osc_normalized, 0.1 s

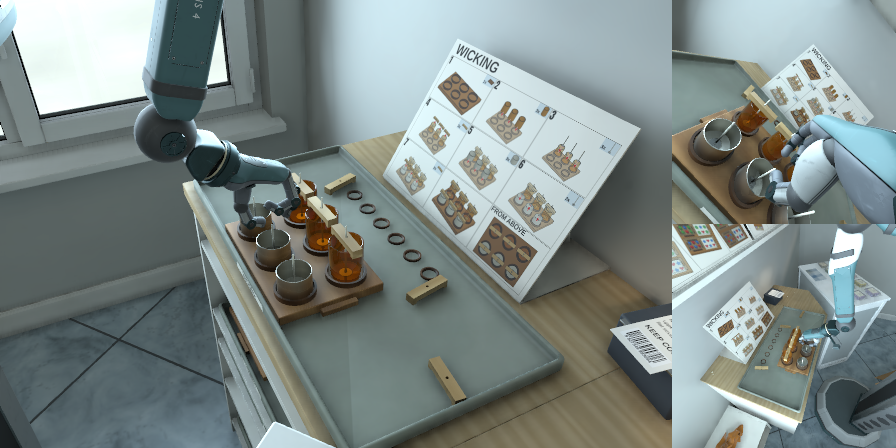R 427 151 101, 14 0 -99, 90 40 13, 14, tips 18 27 112, 17 69 117, 6 43 82. Camera 426 -598 627, 11 81 -58, 99 -13 0

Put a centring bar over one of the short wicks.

[0.000, 0.000, 0.000, 0.000, 0.000, 0.000, -0.74, 0.000, -0.062, -0.001, 0.014, 0.049, -0.002, -0.005, 0.156, 0.059]
